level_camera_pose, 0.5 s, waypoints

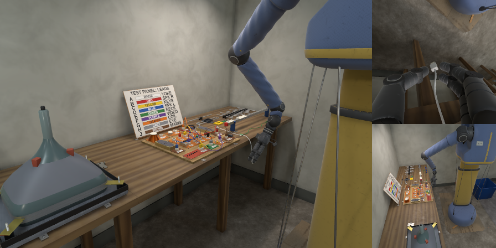R 420 628 1335, -46 87 -16, -29 -32 -90, 24, tips 0 -24 177, 15 22 178, -15 23 178. Base. Camera 1232, 0 29 96, 100 0 0
R605657584454587484471468410024t500500500i500500500m500500500 B500500500

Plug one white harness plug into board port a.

R605657584454587484470468410006t500510500i500491500m500491500
